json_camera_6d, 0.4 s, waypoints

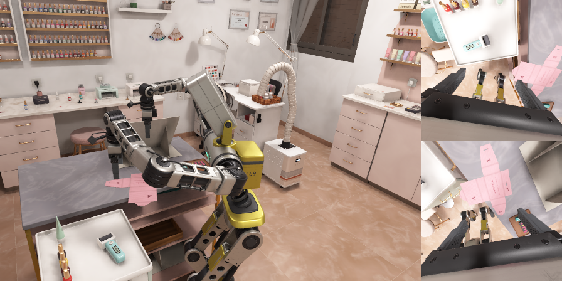R -318 -48 1498, -6 91 40, -16 -41 90, 110. L -365 111 1168, -6 91 41, -16 -41 90, 110. Base. Camera 898, 6 -91 -41
{"right": {"position": [-0.318, -0.048, 1.498], "rotation": [-0.986, 0.013, -0.165, -0.156, -0.408, 0.899], "gripper": 0.110}, "left": {"position": [-0.365, 0.111, 1.168], "rotation": [-0.986, 0.013, -0.165, -0.156, -0.409, 0.899], "gripper": 0.110}, "base": [0.000, 0.000, 0.000]}

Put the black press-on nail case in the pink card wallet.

{"right": {"position": [-0.318, -0.048, 1.497], "rotation": [-0.986, 0.013, -0.165, -0.156, -0.409, 0.899], "gripper": 0.110}, "left": {"position": [-0.365, 0.111, 1.168], "rotation": [-0.986, 0.011, -0.166, -0.156, -0.409, 0.899], "gripper": 0.110}, "base": [0.049, -0.002, -0.116]}
